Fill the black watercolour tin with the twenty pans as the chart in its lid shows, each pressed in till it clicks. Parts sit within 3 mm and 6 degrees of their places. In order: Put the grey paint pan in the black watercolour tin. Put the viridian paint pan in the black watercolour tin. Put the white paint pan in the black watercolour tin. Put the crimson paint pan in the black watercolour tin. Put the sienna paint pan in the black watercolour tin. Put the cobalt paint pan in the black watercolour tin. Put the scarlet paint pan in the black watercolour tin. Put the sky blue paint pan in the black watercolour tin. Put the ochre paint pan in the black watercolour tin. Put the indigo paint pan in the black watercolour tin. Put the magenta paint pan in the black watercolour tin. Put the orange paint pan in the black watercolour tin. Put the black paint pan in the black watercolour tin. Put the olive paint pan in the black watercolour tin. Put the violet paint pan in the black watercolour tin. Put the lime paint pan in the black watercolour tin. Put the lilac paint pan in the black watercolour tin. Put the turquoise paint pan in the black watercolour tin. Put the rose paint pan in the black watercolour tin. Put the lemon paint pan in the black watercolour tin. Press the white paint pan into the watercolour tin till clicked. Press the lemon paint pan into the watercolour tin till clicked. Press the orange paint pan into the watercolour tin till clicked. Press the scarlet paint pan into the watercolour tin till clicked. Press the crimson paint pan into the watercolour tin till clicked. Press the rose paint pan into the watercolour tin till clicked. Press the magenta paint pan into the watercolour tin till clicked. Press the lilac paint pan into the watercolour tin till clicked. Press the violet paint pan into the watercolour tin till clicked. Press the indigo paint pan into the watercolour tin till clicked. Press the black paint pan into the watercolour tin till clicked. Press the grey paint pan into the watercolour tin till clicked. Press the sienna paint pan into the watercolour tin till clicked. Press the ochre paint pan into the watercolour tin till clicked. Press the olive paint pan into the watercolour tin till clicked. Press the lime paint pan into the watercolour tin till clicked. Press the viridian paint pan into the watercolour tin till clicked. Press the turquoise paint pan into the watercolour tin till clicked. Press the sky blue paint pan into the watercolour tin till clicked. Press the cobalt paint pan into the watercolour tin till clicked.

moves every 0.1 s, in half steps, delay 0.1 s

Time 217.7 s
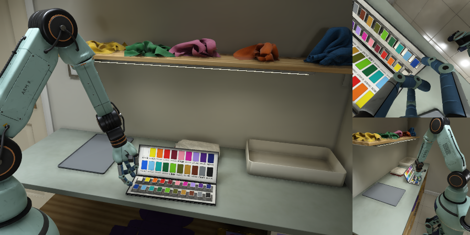C521 R461648466535594499406535502047t500532615i528517651m474515651e412511441

Rt500499508i491497501
Rt500502499m505497500
Rt500502498i497499499m504498499
Rt500494504i490493490m506497492
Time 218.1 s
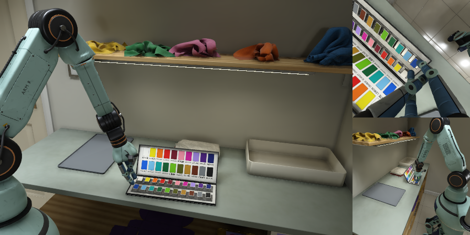C521 R461648466535594499406535502033t500534630i515513655m482509655e412511441

Rt500480513i497495476m505498475
Rt500471516i501496461m500500461
Rt500475512i510502463m494504462
Rt500482509i507505474m495505478
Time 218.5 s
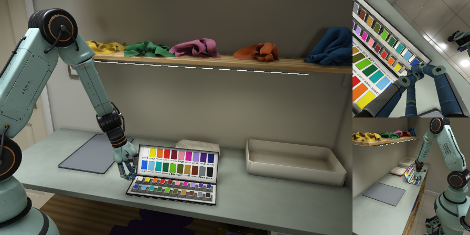C521 R461648466535594499406535502013t500523636i509505634m490504633e412511441

Rt500489506i501504489m499503487
Rt500492503i503502497m498502497
Rt500495502i502501498m498501498
R504500505497500501500
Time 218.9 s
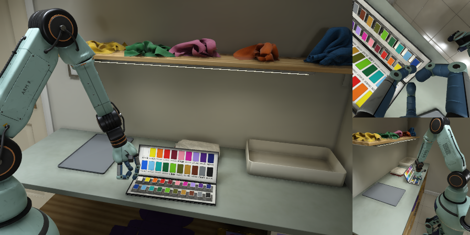C521 R461648466535594499406535502011t500504645i516509611m485509609e412511441

R504500516495500504500i500500499
R505504535494500506500
R507508555495500504500
R507514562
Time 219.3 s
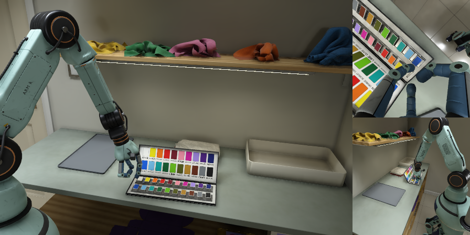C521 R462648470532595497405532501010t500500647i517509608m484509609e413513443

R506524552
R508528535504500498500
R504524516507498495500
R500516504507498495500
